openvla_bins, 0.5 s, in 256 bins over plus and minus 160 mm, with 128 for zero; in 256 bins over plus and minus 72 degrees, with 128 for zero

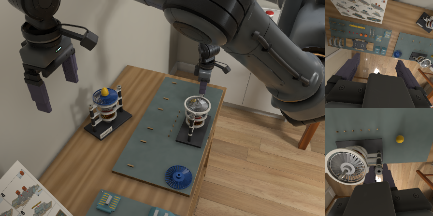R 180 -84 1349, -3 74 67, 21 -66 73, 21. L -221 -37 646, -3 73 68, 32 -64 70, 94. Base. Camera 1042, 3 -73 -68

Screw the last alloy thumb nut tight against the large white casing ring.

128 128 128 127 138 138 97 128 128 128 128 128 128 255 128 128 128
